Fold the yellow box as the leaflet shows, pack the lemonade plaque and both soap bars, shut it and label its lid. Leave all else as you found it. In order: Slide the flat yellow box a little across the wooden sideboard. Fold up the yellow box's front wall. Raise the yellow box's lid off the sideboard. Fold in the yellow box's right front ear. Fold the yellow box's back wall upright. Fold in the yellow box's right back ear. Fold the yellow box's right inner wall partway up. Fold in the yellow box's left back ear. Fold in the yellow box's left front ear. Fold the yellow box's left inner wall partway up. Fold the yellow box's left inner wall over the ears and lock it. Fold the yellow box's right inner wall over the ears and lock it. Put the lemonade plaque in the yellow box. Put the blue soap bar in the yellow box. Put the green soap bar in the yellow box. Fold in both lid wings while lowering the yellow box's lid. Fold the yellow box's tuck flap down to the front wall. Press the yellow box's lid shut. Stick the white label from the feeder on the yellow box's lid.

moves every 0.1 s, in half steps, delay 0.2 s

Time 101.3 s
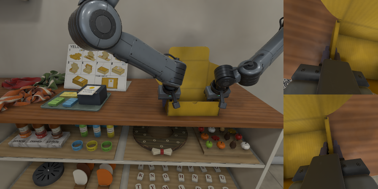C525 R589593421513584553599485499020e651497405 L532593420501585553600500499013e475502342

R501530503509500495540 L497528507508500502540
R498530504509498495531 L497528507508500502535
R496500498500500500496 L497500501500500500500
R496500500499500502496
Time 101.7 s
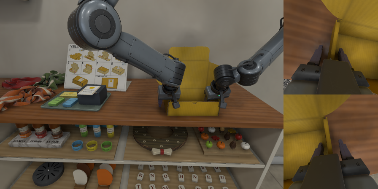C525 R590592420516584552598482498056e650497405 L532593420502586552600499498053e474502342

R495508502504498502496
hold
R501502503503500499496
R502496501502500501522 L500498500
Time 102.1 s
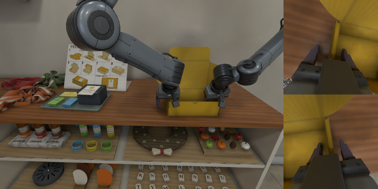C525 R589592420515584552599483498048e651497405 L532592420502586551600499498074e474502342

R498468504500498504500 L501470503
R496436505498498510500 L502436505501500503500
R496416505490498515500 L498412504495500502500
R500414500485494517500 L489408490486504502500
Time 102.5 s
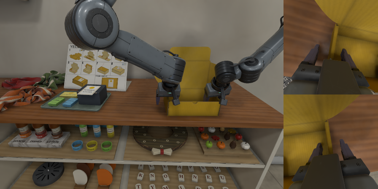C525 R589585421512585551599487499053e654493409 L532585421501586552600500498074e473501341

R504436497489476510500 L460426459484516506500e434464486
R506466496495456502500 L426450441487530509500
R502486496499448497500e548462496 L398474467490536511500
R506494496500448496500e539462505 L390490508491536509500
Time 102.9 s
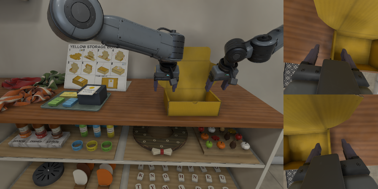C525 R590571420497589545598494517070e671486404 L523568414503590543599503486074e459492338

R509496500502450496500 L390498532492536507500
R512498494500452496500 L392500533492534507500
R511498492500452496500 L389502534491534509500
R512496494500448496500 L382502539491536509500
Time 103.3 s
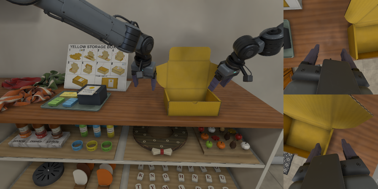C525 R591569419484590541584491553070e679478405 L499567418507593536591508460074e432473349

R512496494500446496500 L376500543491538509500
R512496493500446496500e528464498 L374500542489538508500
R513496491500446496500e521468497 L375502540489536508500
R512496493500446496500 L376500541490536511500
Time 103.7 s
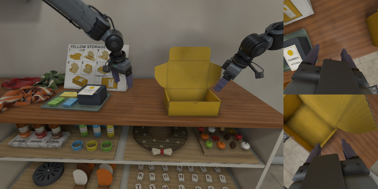C525 R594568418472590532556488582070e685469405 L473567427510596527576511435074e420455365

R514494493500446496500 L376500543490538511500
R520494496500448500500e522468495 L376500543491538509500
R530490503498458510500e532464475 L376500541491538509500
R541486511496470522500 L377500539490536511500
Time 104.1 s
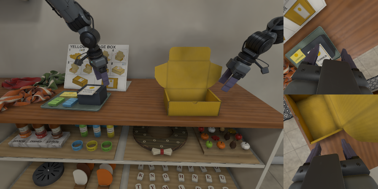C525 R597567416463591519518487597070e690462405 L445566437509598518553510416074e417446374

R548482521494482531500 L376500541492536512500
R549478523490490535500 L374502542493538510500
R543478525490494535500 L376500541491536509500
R537480529493496532500 L386500539491534509500
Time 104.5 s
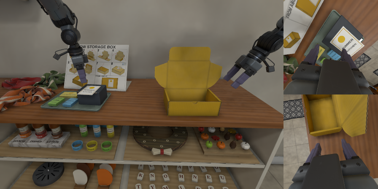C525 R607563420442581508504493600070e698452397 L418566446506599510527508404074e419453380

R528482538493500532500 L403508531493532510500
R512482559496506531500 L437534521493528510500
R497482576499512530500 L468548511494522508500
R486486580501516527500 L489534504497512505500
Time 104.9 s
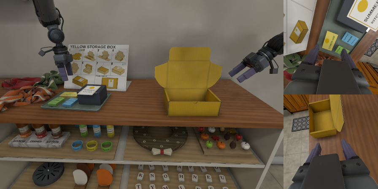C525 R613559429424565505506498600070e699450395 L397569453502600503503503400074e425462394

R483490567501514521500 L494512499498504504500
R488496534501508512500
R497498512
hold
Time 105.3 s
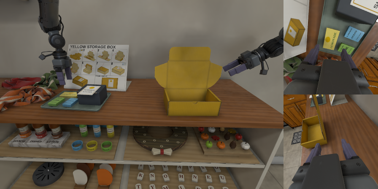C525 R611556442416553513515499599070e697454397 L396573453500600502497502400074e428465399

hold
hold
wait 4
L502500501
hold
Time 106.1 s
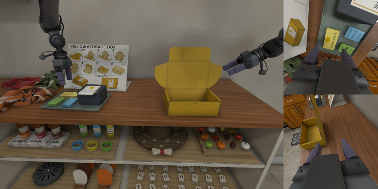C525 R611556443416553513515499599070e696455397 L396573453500600502497502400074e428465399

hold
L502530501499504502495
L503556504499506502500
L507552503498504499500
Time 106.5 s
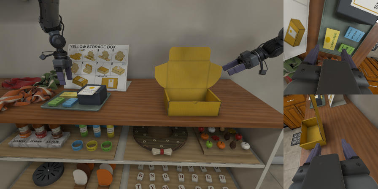C525 R611556443416553513515499599070e696455397 L396575454500600501496501400074e430467400

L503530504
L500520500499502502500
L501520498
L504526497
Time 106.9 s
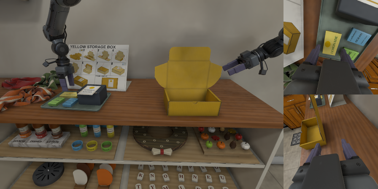C525 R611556443416553513515499599070e696455397 L397584454500600501494501400069e437471408

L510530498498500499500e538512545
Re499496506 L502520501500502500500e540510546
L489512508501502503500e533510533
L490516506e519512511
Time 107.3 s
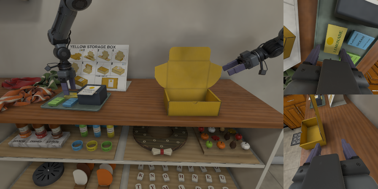C525 R611556443416553513515499599070e696454398 L398589454500600500493500400069e444474417

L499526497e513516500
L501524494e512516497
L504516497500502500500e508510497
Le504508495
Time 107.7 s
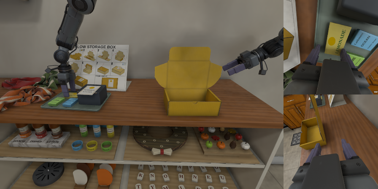C525 R611556443416553513515499599070e696454398 L397592455500600500494500400069e447476418

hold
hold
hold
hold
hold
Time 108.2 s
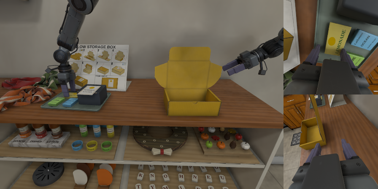C525 R611556443416553513515499599070e696454398 L397592455500600499493499400069e448476418

L503498493502500501500e454468476
L505476494e420436458
L507474494e433446455
L515494492e465474466
L521522488503500499500e496506485
